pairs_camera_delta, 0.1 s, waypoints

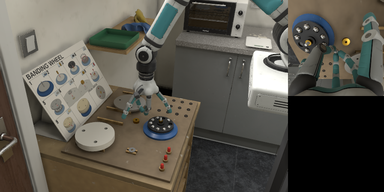R 5 61 1159, -2 89 46, -26 -45 85, 12, tips 0 -14 146, 98 -32 141, 8 11 146, -8 11 146, -98 -32 140. Base. Camera 1562, 2 -86 -51

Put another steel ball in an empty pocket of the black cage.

position x=+27 y=+4 z=-5 rotation rx=-0.7 ry=-1.0 rz=-1.1 grip=-12 thumb thumb_x=+0 thumb_y=+4 thumb_z=-2 index index_x=+0 index_y=+0 index_z=+0 middle middle_x=-2 middle_y=-2 middle_z=-1 ring ring_x=+2 ring_y=-2 ring_z=-1 little little_x=+0 little_y=+0 little_z=+0 | base forward=+0 left=+1 turn_left=+0.0
